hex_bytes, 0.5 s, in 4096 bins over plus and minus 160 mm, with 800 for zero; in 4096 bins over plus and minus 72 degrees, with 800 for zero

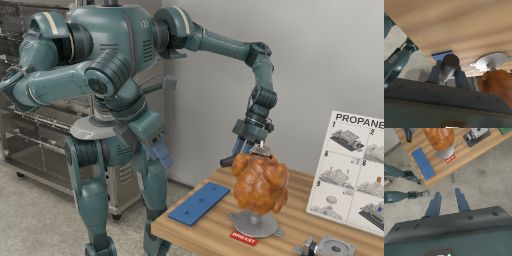R -60 337 672, 37 88 29, 62 0 -79, 34. L 145 535 1044, -38 88 -28, 45 -9 -89, 31. Base. Camera 1468, 0 38 93, 100 -1 0

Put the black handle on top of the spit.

800800800800800800B086C397C64F7A595F999FEA800800800
